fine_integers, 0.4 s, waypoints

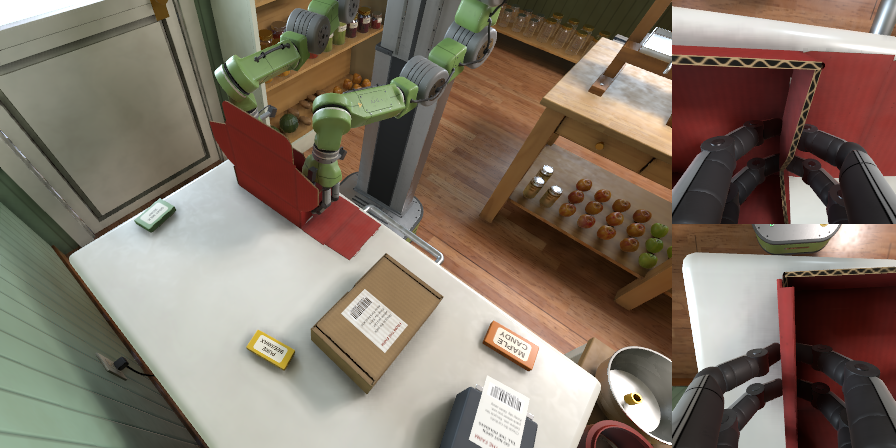R 555 -111 924, -4 3 -100, 4 100 3, 2, tips 18 -7 143, 18 12 142, -18 12 142, -18 -6 142. L 565 109 914, 20 1 -98, 0 100 1, 0, tips 18 5 145, 18 -7 146, -18 -5 144, -18 6 144. Base. Camera 1011 468 1623, -49 -32 -81, -61 79 5
55479,-11072,92369,-595,-31047,-405,231,1847,-672,14341,1842,1159,14243,-1842,1213,14184,-1842,-588,14206,56486,10864,91414,39,29354,109,0,1818,494,14534,1842,-705,14559,-1842,-538,14370,-1842,644,14419,0,0,0

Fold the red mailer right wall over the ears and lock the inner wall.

55300,-10995,91355,-736,-29997,-4620,0,1851,1977,12605,1842,-2477,11658,-1842,-2435,11721,-1842,3022,11696,56413,10774,90991,80,29447,71,0,1883,-2616,12282,1842,3672,10995,-1842,3532,11116,-1842,-3700,11068,-17,4,5
